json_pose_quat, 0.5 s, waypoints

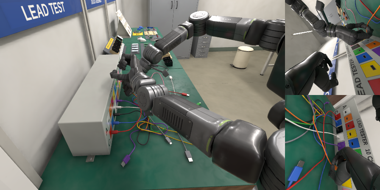R 614 -290 17, 32 -25 -92, 62 78 0, 0, tips 18 39 106, 19 50 107, 6 44 65, -10 42 57, -22 41 52. L 656 -186 207, 89 -46 2, 45 86 -22, 10, tips 18 -29 106, 17 -65 108, 6 -43 74, -10 -41 66, -22 -39 60. Base. Camera 572 330 431, -3 -83 -56, -100 5 -2
{"right": {"position": [0.614, -0.290, 0.017], "rotation": [0.194, 0.323, 0.924, -0.068], "gripper": 0.000, "thumb": [0.018, 0.039, 0.106], "index": [0.019, 0.050, 0.107], "middle": [0.006, 0.044, 0.065], "ring": [-0.010, 0.042, 0.057], "little": [-0.022, 0.041, 0.052]}, "left": {"position": [0.656, -0.186, 0.207], "rotation": [0.669, 0.089, 0.695, -0.246], "gripper": 0.010, "thumb": [0.018, -0.029, 0.106], "index": [0.017, -0.065, 0.108], "middle": [0.006, -0.043, 0.074], "ring": [-0.010, -0.041, 0.066], "little": [-0.022, -0.039, 0.060]}, "base": [0.000, 0.000, 0.000]}

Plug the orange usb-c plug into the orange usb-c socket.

{"right": {"position": [0.616, -0.287, 0.019], "rotation": [0.200, 0.303, 0.930, -0.063], "thumb": [0.020, 0.052, 0.099], "index": [0.022, 0.039, 0.100], "ring": [-0.010, 0.042, 0.058], "little": [-0.021, 0.041, 0.053]}, "left": {"gripper": 0.009, "thumb": [0.018, -0.029, 0.107], "index": [0.017, -0.064, 0.107], "little": [-0.021, -0.039, 0.060]}}
